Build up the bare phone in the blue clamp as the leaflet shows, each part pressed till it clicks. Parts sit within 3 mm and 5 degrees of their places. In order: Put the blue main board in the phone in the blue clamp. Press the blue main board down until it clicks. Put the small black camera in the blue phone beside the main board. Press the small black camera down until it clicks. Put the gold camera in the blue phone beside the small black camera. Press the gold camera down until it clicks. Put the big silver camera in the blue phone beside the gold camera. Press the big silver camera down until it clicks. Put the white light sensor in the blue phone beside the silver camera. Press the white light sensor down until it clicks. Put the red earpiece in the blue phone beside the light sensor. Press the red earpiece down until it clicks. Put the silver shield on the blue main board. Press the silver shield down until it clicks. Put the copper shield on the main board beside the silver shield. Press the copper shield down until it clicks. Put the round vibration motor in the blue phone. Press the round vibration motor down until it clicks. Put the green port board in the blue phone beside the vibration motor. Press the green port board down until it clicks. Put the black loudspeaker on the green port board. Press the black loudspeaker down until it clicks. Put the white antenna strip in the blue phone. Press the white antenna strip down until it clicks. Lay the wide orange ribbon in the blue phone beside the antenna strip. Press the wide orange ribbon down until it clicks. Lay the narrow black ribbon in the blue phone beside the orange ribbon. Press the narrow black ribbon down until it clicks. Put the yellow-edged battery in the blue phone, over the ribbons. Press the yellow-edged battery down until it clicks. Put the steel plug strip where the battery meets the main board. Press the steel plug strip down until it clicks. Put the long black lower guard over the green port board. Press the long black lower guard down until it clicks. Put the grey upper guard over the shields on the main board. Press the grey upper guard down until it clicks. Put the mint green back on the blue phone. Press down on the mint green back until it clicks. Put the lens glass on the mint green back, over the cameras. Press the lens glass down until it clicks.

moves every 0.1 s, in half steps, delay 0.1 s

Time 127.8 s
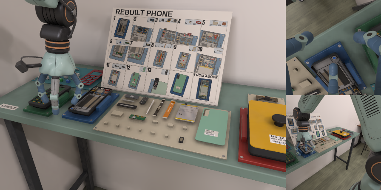C528 R437582395486599490483508598074t500455647i539523646m461523647e435467334

R531488500513498482500
R527492500511500486500
R516494501507500492500
R507498501
hold
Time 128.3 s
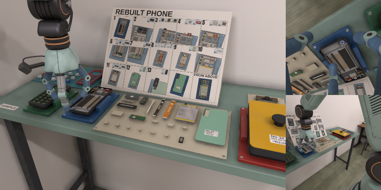C528 R444579396499600500483500599074t500455647i539523646m461523647e434464328

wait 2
Rt500498501i502501501m498501501
Rt500489502i510505502m491505502
Rt500479503i521512502m480512502
Rt500469500i527516500m473515500
Ri523513498m477513498
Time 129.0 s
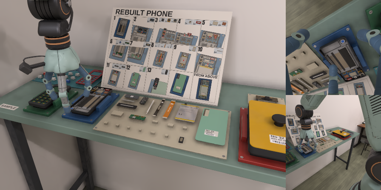C528 R445579396500600500483500599096t500444649i548528649m452528649e434464328

Rt500484497
Rt500493498m495503498
hold
Rt500499499
R504500500502498499500t500513500i490494500m510494500
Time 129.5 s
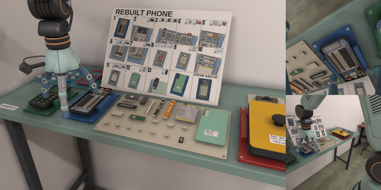C528 R445579396500600500483500599142t500418647i571541647m429541647e434464328

R511502499503496496500
R520502499503494496500t500511499i491495499m509495499
R530502501504490498500t500507499i492496499m508495499
R541502501507486496500t500505500i491495500m509495500
R550502501508484494500t500505500i490495500m510494500
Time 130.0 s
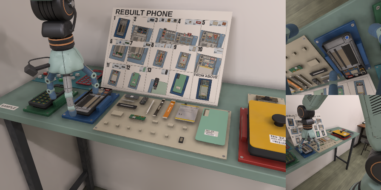C528 R449580396501600502478498597119t500433646i559534647m442533647e434463327

R555502498507482492500t500505500i490494500m510494500
R559504501509482491500t500507500i490494500m510495500
R562504502510480493500t500508500i490494500m510494500
R561502500510480493500t500508500i490494500m510494500
R561502500509480491500t500508500i490494500m510494500
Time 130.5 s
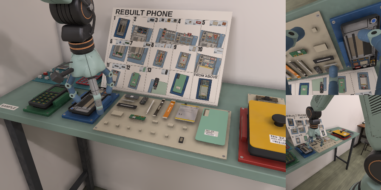C528 R465581397506599511461492592090t500442647i544525647m457525647e438463326

R561502500509480491500t500509500i490494500m511494500
R561502500510480493500t500509500i491495500m506497500
R559504501510482493500t500512500i495497500m505497500
R552504500507484492500t500512500i496498500m503498500
R545502499508486494500t500501500i498499499m502499499
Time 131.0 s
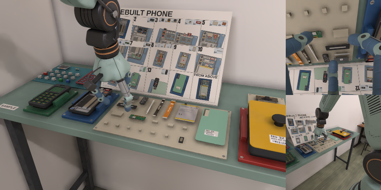C528 R481581397509597522444487582061t500457647i530517647m469518647e442464326

R538502500506488495500t500503499i493496498m507496498
R533502499504490495500t500505500i499500500m501500500
R527502500504492495500t500505499i496498499m504498499
R519500502503494496500t500508499i493496498m508495498
R512500501502496499500t500501501i502501501m498501501
